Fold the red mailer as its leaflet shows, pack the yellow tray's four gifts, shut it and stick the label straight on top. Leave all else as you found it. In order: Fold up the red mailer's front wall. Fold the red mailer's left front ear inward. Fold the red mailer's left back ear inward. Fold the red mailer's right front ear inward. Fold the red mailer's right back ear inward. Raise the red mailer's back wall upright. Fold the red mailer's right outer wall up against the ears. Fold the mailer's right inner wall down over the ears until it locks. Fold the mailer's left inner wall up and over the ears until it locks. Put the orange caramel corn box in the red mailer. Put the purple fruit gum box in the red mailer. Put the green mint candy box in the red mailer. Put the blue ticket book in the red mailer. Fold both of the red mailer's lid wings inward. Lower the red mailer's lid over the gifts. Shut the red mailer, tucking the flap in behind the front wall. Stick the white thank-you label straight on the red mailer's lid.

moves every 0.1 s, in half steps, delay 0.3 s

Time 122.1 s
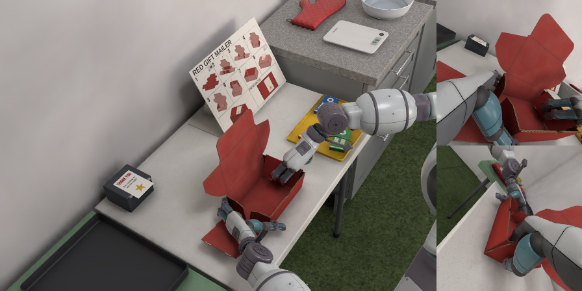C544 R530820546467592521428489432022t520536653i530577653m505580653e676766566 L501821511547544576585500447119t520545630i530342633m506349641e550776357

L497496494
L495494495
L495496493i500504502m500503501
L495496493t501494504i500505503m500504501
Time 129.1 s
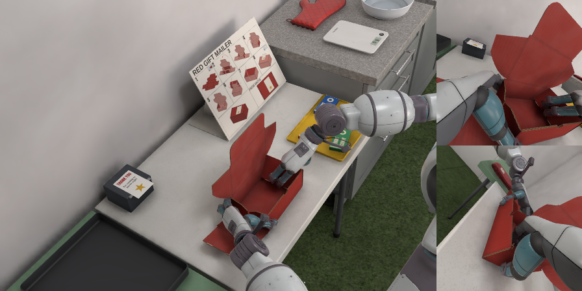C544 R529820545467592521428490432041t521525653i530587654m506587654e674767566 L499819511547555569582500443119t519519647i529361646m506364649e544772357

R513484518469490521500t500498500i500502500m500502500 Lm500512502
R513484518471490519500t500497500i500504500m500505500 Lt499482504i500513504m500513502
R513482518471490519500t500494500i500507500m500508500 Lt499481504
R513478518469490521500t500492500i500509500m500510500 Lt498480505i500513505m499514503
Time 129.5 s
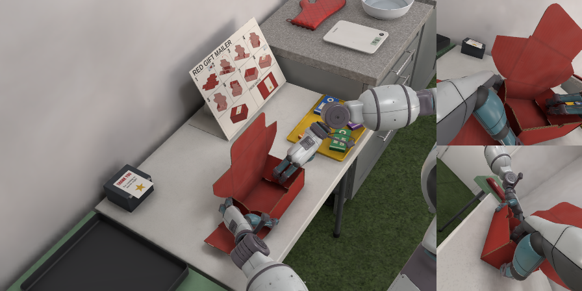C544 R531818546455589503436470430047t521523654i530590655m506589654e680762569 L500819511547555568582500443119t521520647i529362647m507365651e544772357

R516476522469490521500t500495500
R518474525469490519500 Lt499478505i500514505m499515503
R522472533470490517500e497518480
R523472539472492515500e492510489 Lt499476505i500516505m500516502
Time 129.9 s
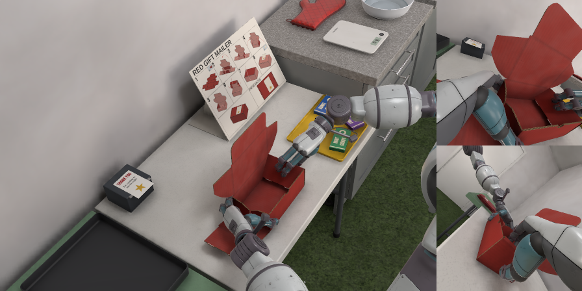C544 R533813549444581482446448434060t521517654i530598655m506597655e684766564 L500819511548555568582500443119t521520648i530362647m507365651e544772357

R516476548478492512500
R503482552481492507500 Lt499475505i499517505m499517502
R481492548
R464500540
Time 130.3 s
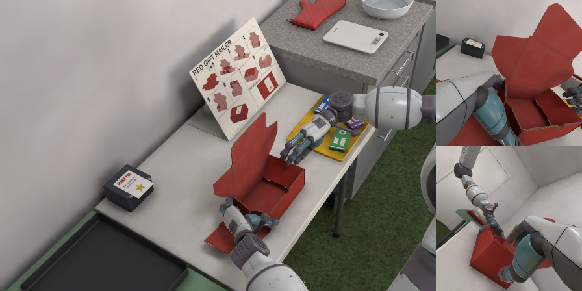C544 R538807555436566461458428445066t521515654i530601655m506601655e682770559 L500819511548555568582500443119t521520648i530362647m507365652e544772357

R458506525
R466508514
R481506505500500500500
R492500501
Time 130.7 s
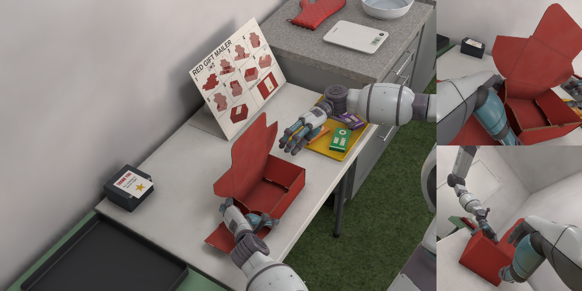C544 R535805563436562455462423449066t521515654i530601655m506601655e675771560 L500819511548555568582500443119t521520648i529363647m507365652e544772357

hold
hold
Lt498476505i500516505m499518503
hold
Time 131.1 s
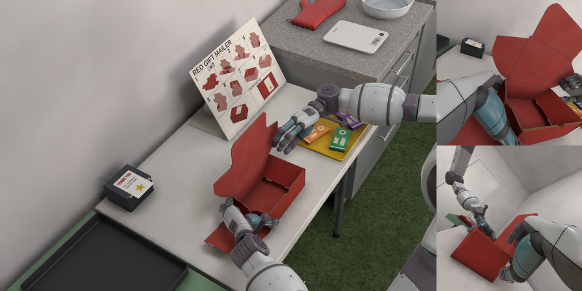C544 R530806565436562455462423449066t521515654i530601655m506601655e669771561 L500819511548555568582500442119t521520648i530363647m507365652e544772357

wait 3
R487500484500496500500e487496506
R474498466500492498500
R461496450500492498500
R461498446502496498500t500504500i500498500m500498500 Lt498477505i500515505
R471502458513500492500t500507500i500495500m500495500
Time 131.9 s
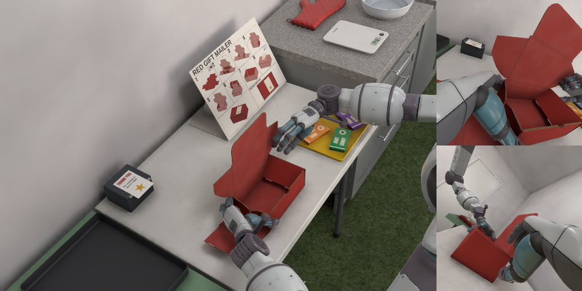C544 R529806563437562454463423448066t521515654i530601655m506601655e667771561 L500819511548555568582500443119t520520648i530363647m507365652e544772357

R484506474526500484500m500495500
R490508487533500478500t501500500i500495500m500495500e508462547
R492512487533500478500i500494500m500495500e502458550
R492518489533500478500i500494500m500495500
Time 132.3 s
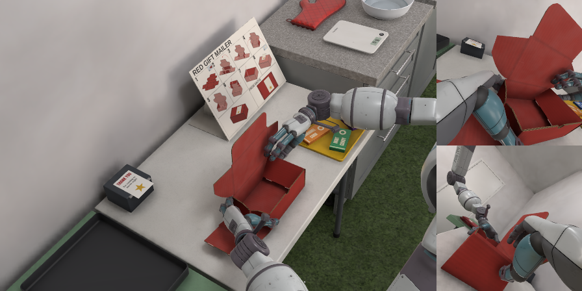C544 R522806554440565454462426445061t520517654i530599655m506599655e664772560 L500819511548555568582500443119t520520648i530363647m507365652e544772357

R495518493533500478500i500494500m500495500 Lt499478504i499515505m499519503
R495518497533500478500i500494500m500495500
R497518496533500478500i500494500m500495500
R497520496533500478500i500493500m500495500
